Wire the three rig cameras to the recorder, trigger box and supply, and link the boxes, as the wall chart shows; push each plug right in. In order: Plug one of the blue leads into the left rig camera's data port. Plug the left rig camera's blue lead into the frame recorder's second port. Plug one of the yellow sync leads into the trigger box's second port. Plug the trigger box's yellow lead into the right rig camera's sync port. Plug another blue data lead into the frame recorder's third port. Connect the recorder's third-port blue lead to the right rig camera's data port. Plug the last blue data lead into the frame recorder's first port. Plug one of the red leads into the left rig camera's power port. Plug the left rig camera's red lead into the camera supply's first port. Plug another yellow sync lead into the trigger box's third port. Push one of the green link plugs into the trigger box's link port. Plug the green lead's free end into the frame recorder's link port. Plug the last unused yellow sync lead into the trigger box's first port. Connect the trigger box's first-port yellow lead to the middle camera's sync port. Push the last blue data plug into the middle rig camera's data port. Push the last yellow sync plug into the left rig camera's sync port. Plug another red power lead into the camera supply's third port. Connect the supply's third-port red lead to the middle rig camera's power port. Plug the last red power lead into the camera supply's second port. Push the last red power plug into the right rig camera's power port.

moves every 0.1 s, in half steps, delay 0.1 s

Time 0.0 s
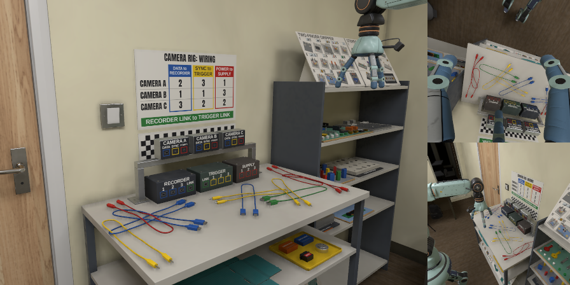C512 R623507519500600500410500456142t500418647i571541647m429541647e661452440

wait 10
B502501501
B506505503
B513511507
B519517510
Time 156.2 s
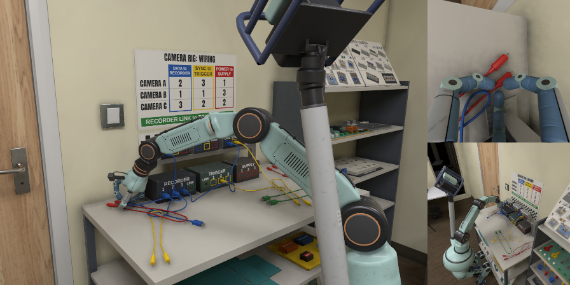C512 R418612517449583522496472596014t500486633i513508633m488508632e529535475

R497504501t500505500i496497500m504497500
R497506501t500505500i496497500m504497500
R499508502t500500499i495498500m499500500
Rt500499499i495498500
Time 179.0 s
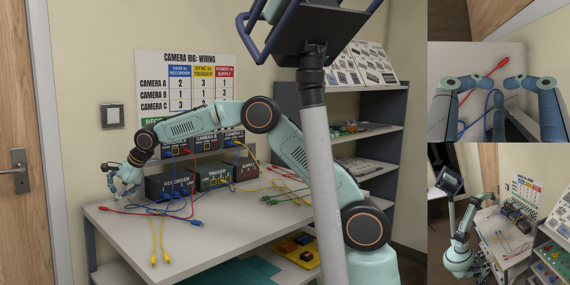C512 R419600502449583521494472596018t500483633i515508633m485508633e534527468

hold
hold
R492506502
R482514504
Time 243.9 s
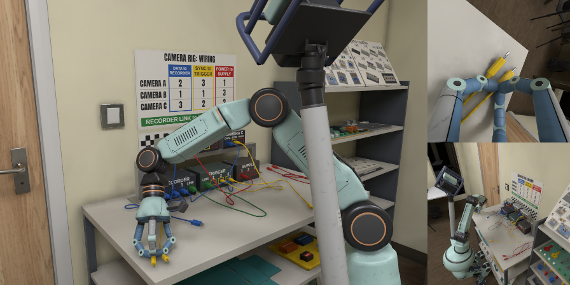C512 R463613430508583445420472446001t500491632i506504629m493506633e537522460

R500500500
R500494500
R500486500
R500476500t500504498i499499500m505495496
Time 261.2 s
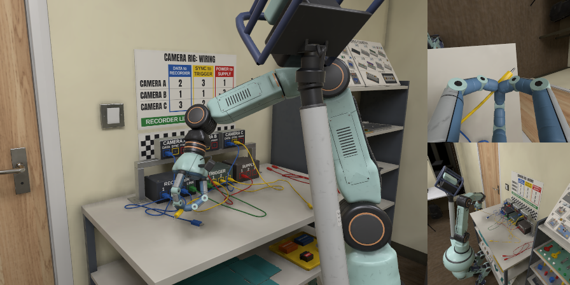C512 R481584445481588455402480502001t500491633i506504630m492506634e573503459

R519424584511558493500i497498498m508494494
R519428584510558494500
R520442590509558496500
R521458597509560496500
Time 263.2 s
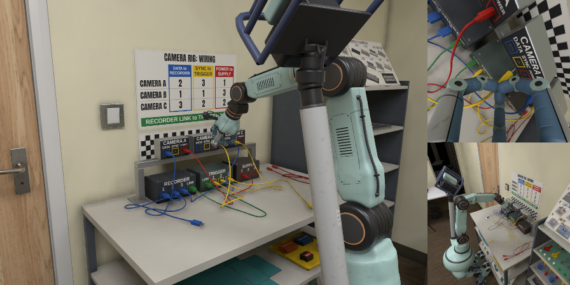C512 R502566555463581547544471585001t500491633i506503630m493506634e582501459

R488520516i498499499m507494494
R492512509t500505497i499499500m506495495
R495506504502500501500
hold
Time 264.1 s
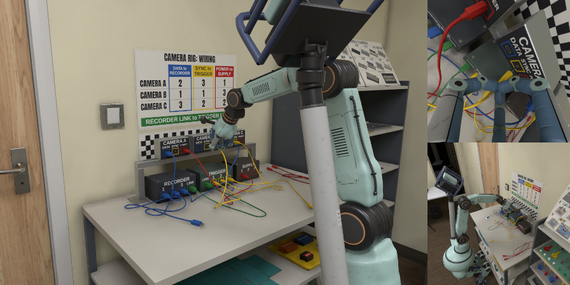C512 R500570559464580548545470584001t500491633i506503630m493506634e578503463

R498502508
R500502504
R500504504
R500506504
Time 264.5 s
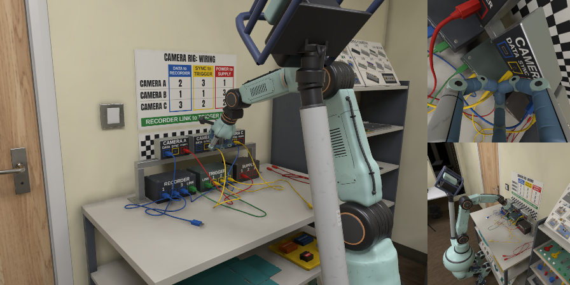C512 R499571561464580548546471584001t500491633i506503630m493506634e576504465

R500506504
R500504504
R497500505
R494500506
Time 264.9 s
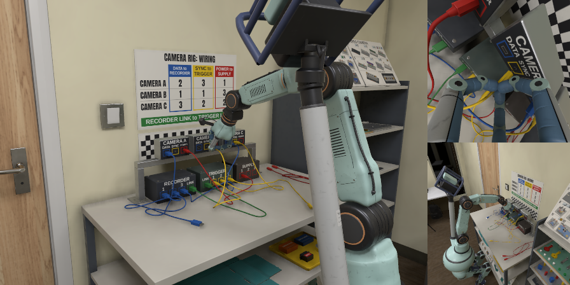C512 R499572562464580548546471584001t500491633i506503630m493506634e576504465

R493500508
Ri498499499m507494494
Rt500506496i497499499
Ri497498498m508494493
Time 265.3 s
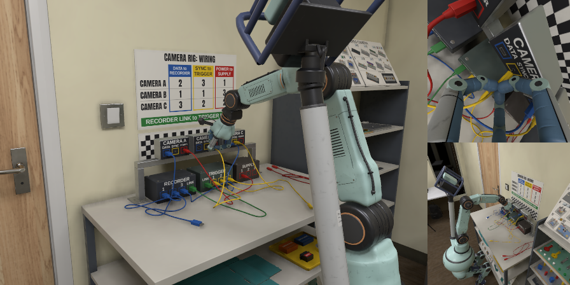C512 R498572562464580548546471584001t500491634i506503630m492506634e575504466

hold
Rt500507495i496498497m509493492
R493498508t500508494i495497496m511492491
R491496511i494497496
R491498511
R490498513
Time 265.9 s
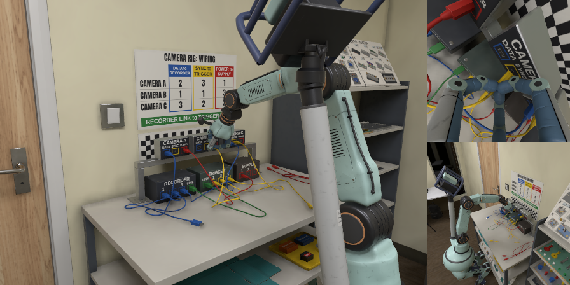C512 R498571563465581547546471584001t500491633i506503630m492506634e575505467

R489500515
R488500516
R487502515
R488500514
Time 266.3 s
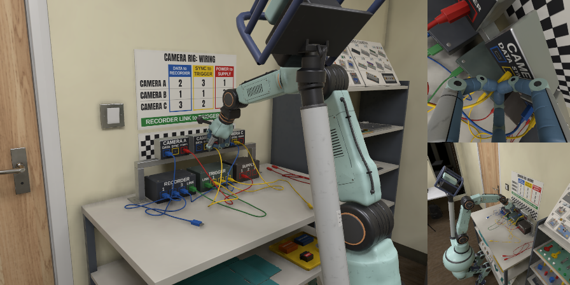C512 R497571564465581547546471584001t500490633i505502629m492505634e574505468

R488502516
hold
R489502515
hold
R490502513
R493502508
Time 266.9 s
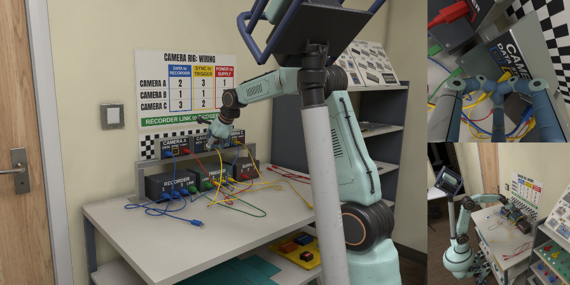C512 R496571565465581547546471584001t500489633i505502629m491505634e573506469

R498502503500502500500
R501502498
R504502498i496498497
R504502498t500505496i499500499m507495494
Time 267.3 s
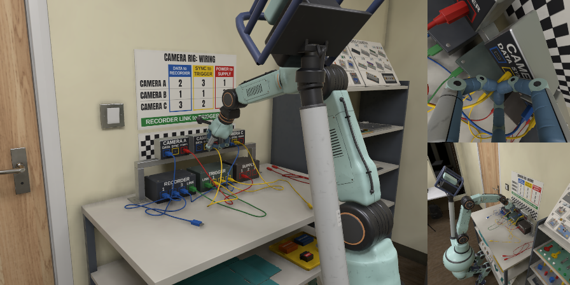C512 R496571564465581548546471584001t500490633i505503630m492505634e574505468

R505500496t500498498i505503501m499499497
R505498496t500493500i508505503m493502499
R506494494t500492500i508505503m492503499
R507486492
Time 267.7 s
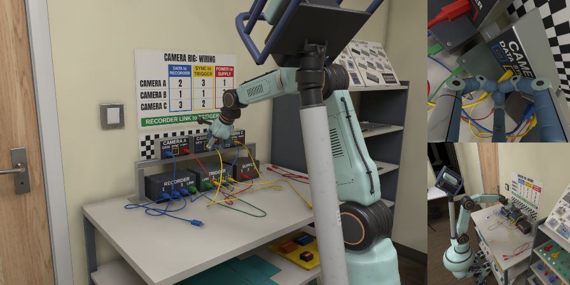C512 R497571564465581548546471584006t500488632i509505631m491506632e574505467

R505480491t500498500
R507474492
R507472492
R505482496
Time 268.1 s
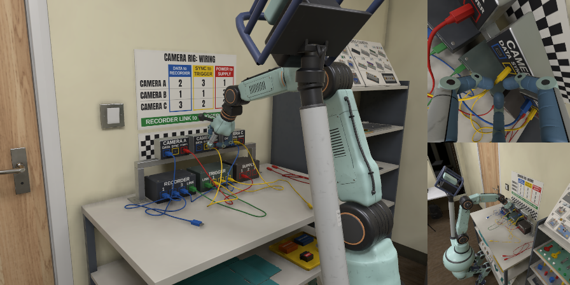C512 R499567562465581548546471584018t500482633i514508633m485509632e576504465

R501492498
hold
hold
R509498489
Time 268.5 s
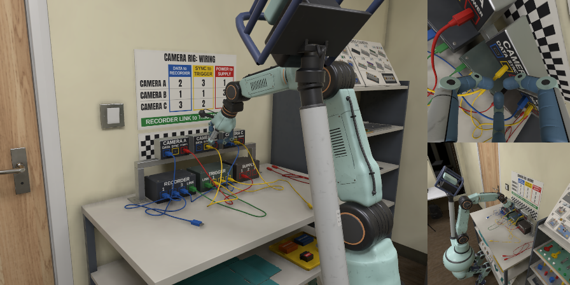C512 R499565561465581548546471584018t500483633i515508633m485509632e577503464

R516496477501496498500
R518496464499488493500
R516500456500478484500
R505510455499464474500
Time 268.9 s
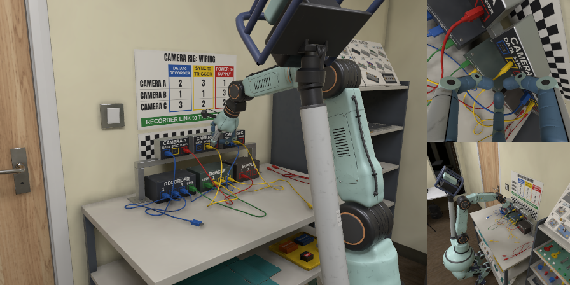C512 R501564558465581547544470585018t500483633i515508633m485509632e580502461

R495518456499452469500
R487524458498446467500
R487524458498444467500
R487522458496442470500
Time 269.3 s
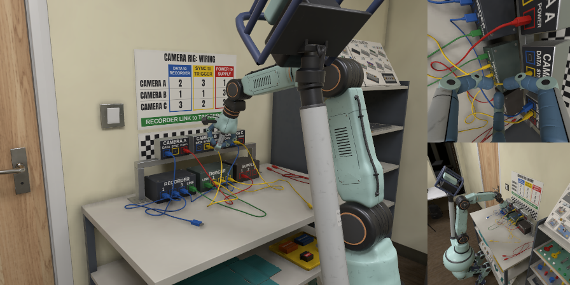C512 R502568547470588535505465593018t500483633i515508633m485509632e580502460

R487522458495442472500
R487524458494442474500
R487522458494442474500
R487522458493440475500
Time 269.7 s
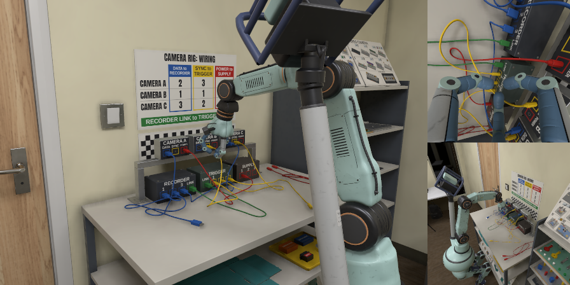C512 R499573537477595521458471586018t500483633i515508633m485509632e576503463

R487522458491440479500
R487524458490440481500
R487522458490438481500
R487522458489438482500
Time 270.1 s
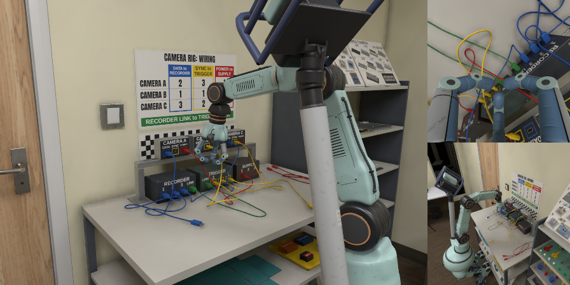C512 R497577528486599509424483563018t500483633i515508633m485509632e571505466

R487522458488440484500
R488522461487440486500
R489524459485438487500
R489522459484440488500
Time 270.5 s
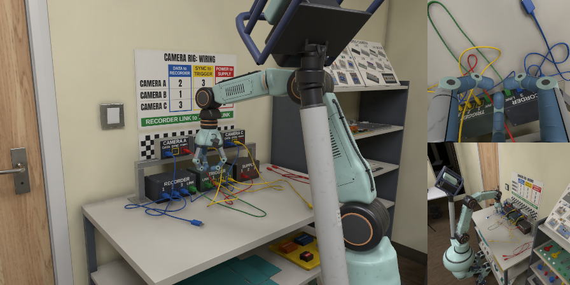C512 R494583517499600496401500516018t500483633i515508633m485509632e565508469

R487522458483440490500
R486522460482440492500
R485524457480440491500
R487524458479440493500
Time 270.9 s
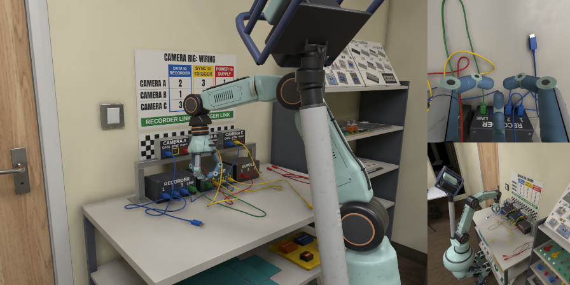C512 R491587508511598485405506470018t500483633i515508633m485509632e558512472

R487526458476438493500
R486524460475442495500
R487524458475442495500
R489524459472442496500
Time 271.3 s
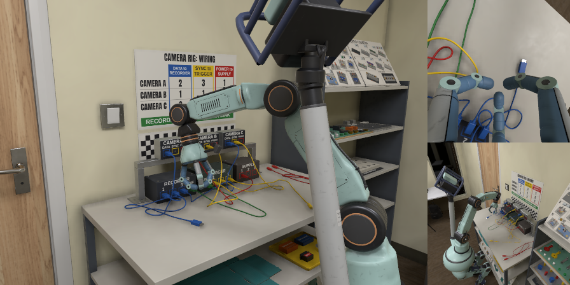C512 R489593499525594477429501430018t500483633i515508633m485509632e550517473

R489524459472444496500
R486526460470444497500
R488526461470448497500
R490530469476460498500
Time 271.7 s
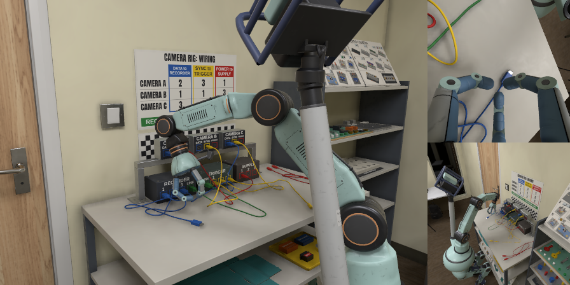C512 R487598489539587471465485408018t500483633i515508633m485509632e541523474

R494534478482472499500
R497530489490484501500
R499520497
R500510500500500500500
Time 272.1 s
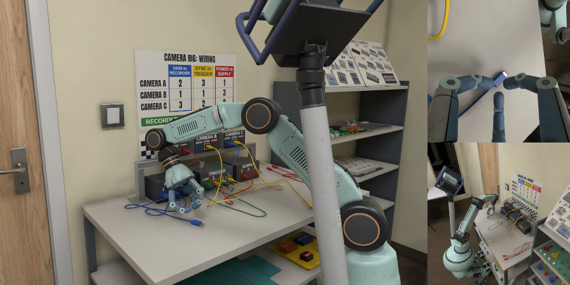C512 R485604484547583469486472405018t500483633i515508633m485509632e535528473

hold
hold
R500500500
hold
R498506496
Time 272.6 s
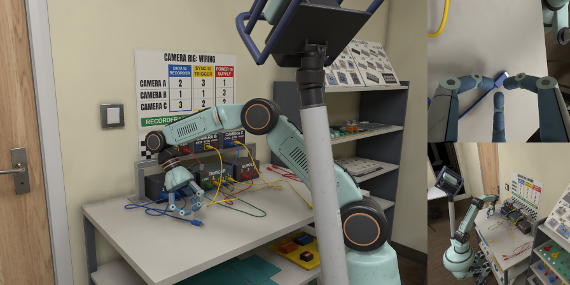C512 R485606484547583469486472405018t500483633i515508633m485509632e535529474

R497512494500496500500
R494520490500494500500
R493524489500494500500
R493524492
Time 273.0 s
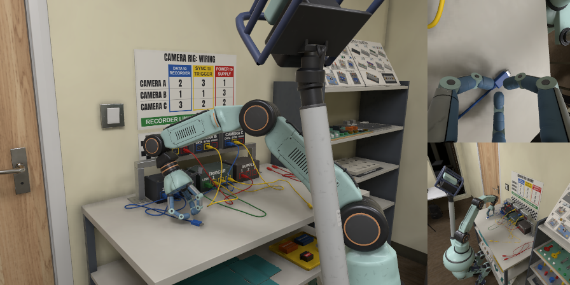C512 R484609482548583470489472405018t500483633i515508633m485509632e533530473

R496520495500498500500
R499514497500498500500
R501508498
hold
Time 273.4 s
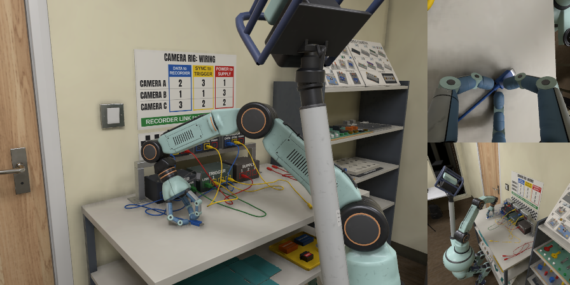C512 R484613482548583471491472404018t500483633i515508633m485509632e532531473

R500502500m500499501
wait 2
Rt500505500i495498500m504497500
R500504500
Rt500505500i495497500m504497500
Rt500504500i495497500m504497500
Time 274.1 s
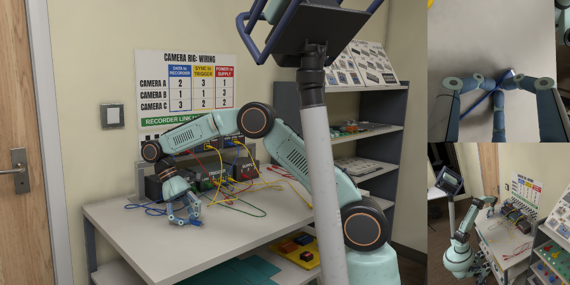C512 R484613482548583471491472404013t500485633i513507633m487508633e532531473

Rt500504500i500499500m502498500
Rt500505500m500500499
Rt500501499i496498498m503498498
Rt500502497i493496495m505497496
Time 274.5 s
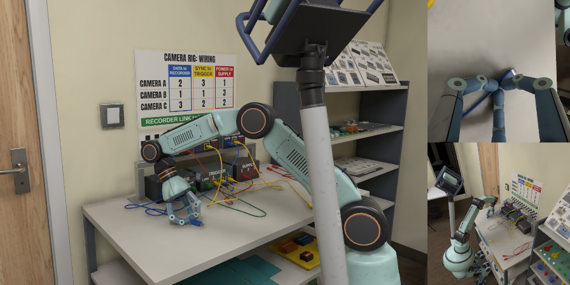C512 R483613482548583471491472404007t500491633i511507633m490506633e532532473

Ri493496496
R500504500
R502506501t500503497i497498499m506497496
Rt500504497i497498500
